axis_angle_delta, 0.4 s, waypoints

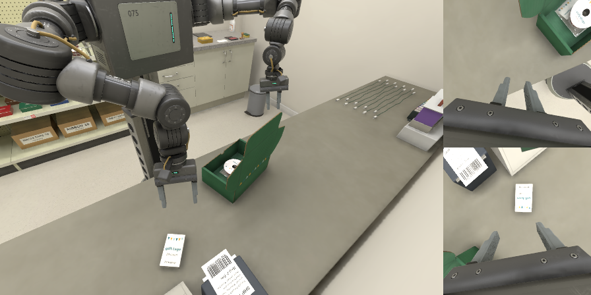R 575 -238 121, 29 -18 -94, -54 -84 -1, 78. L 503 311 200, 22 2 -97, -75 -64 -18, 31. Camera 883 -397 630, -52 54 -66, 69 72 4

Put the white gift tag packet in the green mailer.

right position: 5.1 -6.9 -4.1; rotation: -0.04 -0.01 -1.00 13.8
left position: 0.0 0.0 0.0
